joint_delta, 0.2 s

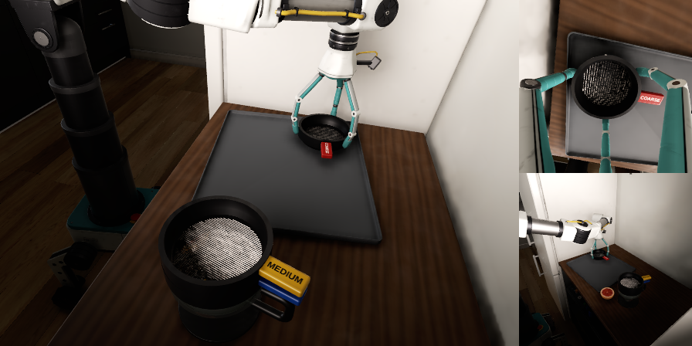R joints 69 18 -70 48 -114 85 -41, 678 -100 29, 0 0 -100, -38 -93 0, 126, tips 0 -68 199, 61 35 200, -61 35 199. Torso joints 425. Base. Camera 541 -793 440, -2 77 -63, 100 7 5

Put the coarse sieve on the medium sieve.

R500500500500500500500484t500524500i470482500m530481500 B500500500
